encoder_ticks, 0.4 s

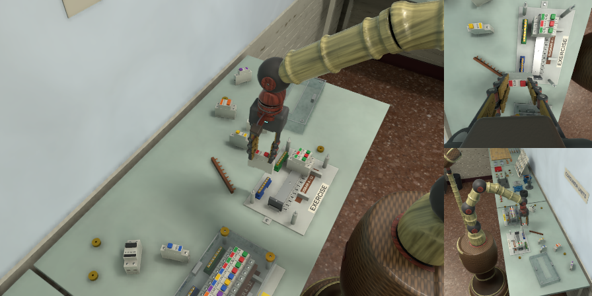R joints 8 0 25 104 1 50 88, 516 -61 185, 2 1 -100, -99 10 -2, 43. Torso joints 246. Base. Camera 390 632 975, 23 -63 -74, -94 -34 0
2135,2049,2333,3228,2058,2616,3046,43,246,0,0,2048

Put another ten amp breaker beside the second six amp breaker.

2252,1964,2353,3326,2043,2591,2991,33,246,0,0,2048
